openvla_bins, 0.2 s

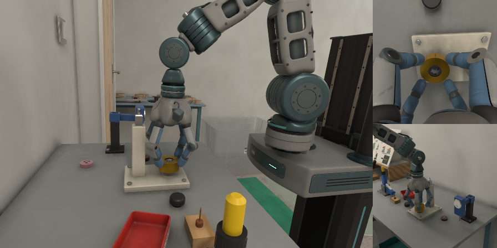R -45 86 600, -7 97 25, -83 -19 52, 57, tips 0 -38 156, 39 0 157, 0 38 157, -38 0 157. Base. Camera 297, 6 -97 -25

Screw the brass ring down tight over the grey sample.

135 108 136 123 135 138 111 128 126 129 129 128 128 128 129 128 127 128 128 128 128 128
